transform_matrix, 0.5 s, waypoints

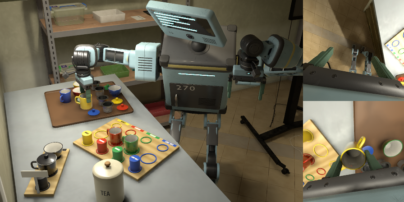R 235 -537 907, 0 -1 -100, -73 -68 1, 62. L 391 202 1058, 0 0 -100, 0 -100 0, 110. Base. Camera 1619 42 1654, -87 -16 -46, -17 98 0
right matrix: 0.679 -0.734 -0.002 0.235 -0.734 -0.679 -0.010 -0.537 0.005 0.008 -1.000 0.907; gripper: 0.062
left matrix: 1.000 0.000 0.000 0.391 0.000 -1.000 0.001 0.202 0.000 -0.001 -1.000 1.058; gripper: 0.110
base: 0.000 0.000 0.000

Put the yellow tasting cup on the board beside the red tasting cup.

right matrix: 0.208 -0.978 -0.004 0.355 -0.978 -0.208 -0.005 -0.429 0.005 0.005 -1.000 0.899; gripper: 0.052
left matrix: 1.000 0.000 0.000 0.392 0.000 -1.000 0.000 0.203 0.000 0.000 -1.000 1.058
